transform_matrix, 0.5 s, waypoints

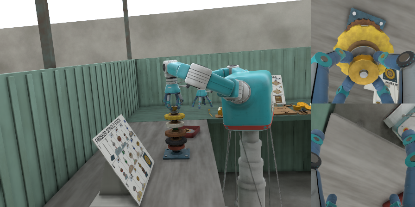R 394 -351 915, 1 0 -100, 1 100 0, 126, tips 0 -73 123, 73 0 123, 0 72 123, -72 0 123. L 344 357 1047, -1 -1 -100, -99 14 1, 41, tips 0 28 122, 28 0 122, 0 -26 122, -27 0 122. Base. Camera -199 1695 1324, 43 -89 -17, -90 -42 -7
right matrix: -1.000 0.008 0.008 0.394 0.008 1.000 0.002 -0.351 -0.008 0.002 -1.000 0.915; gripper: 0.126; thumb: 0.000 -0.073 0.123; index: 0.073 0.000 0.123; middle: 0.000 0.072 0.123; ring: -0.072 0.000 0.123
left matrix: -0.139 -0.990 -0.013 0.344 -0.990 0.139 -0.008 0.357 0.010 0.012 -1.000 1.047; gripper: 0.041; thumb: 0.000 0.028 0.122; index: 0.028 0.000 0.122; middle: 0.000 -0.026 0.122; ring: -0.027 0.000 0.122
base: 0.000 0.000 0.000

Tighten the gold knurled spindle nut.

right matrix: -1.000 0.008 0.007 0.394 0.008 1.000 0.002 -0.351 -0.007 0.002 -1.000 0.915; index: 0.072 0.000 0.123
left matrix: 0.796 -0.606 -0.012 0.344 -0.606 -0.795 -0.008 0.357 -0.004 0.013 -1.000 1.046; gripper: 0.046; thumb: 0.000 0.030 0.122; index: 0.030 0.000 0.123; middle: 0.000 -0.029 0.122; ring: -0.030 0.000 0.122
base: 0.000 0.000 0.001
